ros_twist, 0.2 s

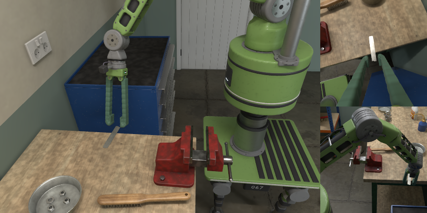R 669 336 34, 5 34 -94, 99 -15 0, 38. Camera 366 1061 646, 13 -80 -58, -99 -13 -5

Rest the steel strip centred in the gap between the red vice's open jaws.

twist: {linear: {x: -0.004, y: -0.040, z: -0.071}, angular: {x: 0.18, y: -0.05, z: -0.02}}
gripper: {position: 0.042}
